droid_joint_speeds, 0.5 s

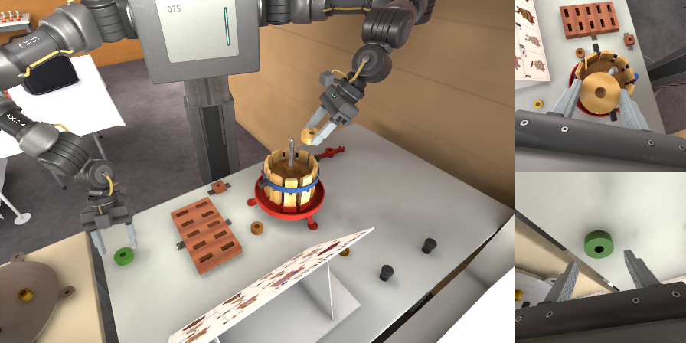R joints 81 47 -123 109 -37 -38 -40, 513 -326 52, 42 0 -91, 0 100 0, 70. L joints 96 57 -98 115 -57 22 -123, 460 234 275, -6 -57 -82, -99 12 -1, 56. Torso joints 786. Base. Camera 1011 -44 669, -74 16 -65, 24 97 -3

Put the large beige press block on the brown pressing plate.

[0.00, 0.00, 0.00, 0.00, 0.00, 0.00, 0.00, 0.36, -0.02, -0.14, 0.04, 0.11, 0.01, -0.01, 0.03, 0.59, 0.000, 0.000, 0.000, 0.000]
